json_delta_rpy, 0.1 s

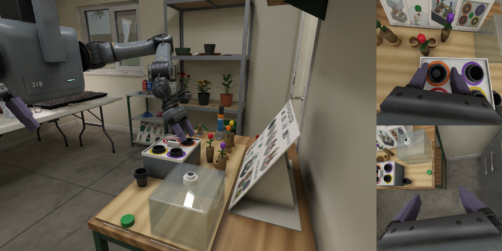R 383 -334 286, 44 21 -87, 16 -98 -15, 94. L 554 165 131, 57 -9 -82, -15 -99 1, 54. Base. Camera 850 -554 436, -36 88 -32, 93 38 0

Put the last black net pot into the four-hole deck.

{"left": {"position": {"x": -3.4, "y": -6.9, "z": 8.1}, "rotation": {"roll": -0.2, "pitch": 0.4, "yaw": -2.0}}}
